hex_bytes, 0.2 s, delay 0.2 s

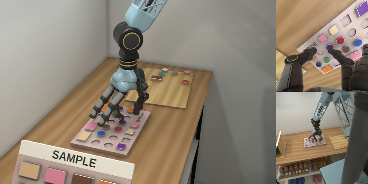R -14 639 1092, 3 100 2, -85 3 -53, 36, tips 0 -29 176, 30 124 157, 0 31 181, -30 125 157. Camera 694, 1 46 89, 100 -3 0

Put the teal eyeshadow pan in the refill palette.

64C5E87D97E280C82FC808008008008008008008007F97F3800800800
